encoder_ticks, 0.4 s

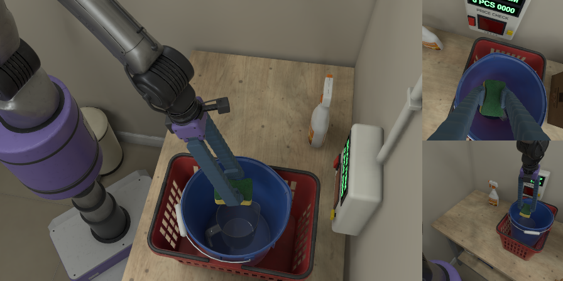R joints 61 19 120 8 25 -32, 369 -564 327, 19 -22 -96, -60 -80 6, 43. Torso joints 371. Camera 128 -962 1318, 23 46 -86, 84 -55 -7
2745,2260,3414,2145,2335,1686,43,371

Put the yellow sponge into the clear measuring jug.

2761,2339,3437,2171,2225,1638,42,371
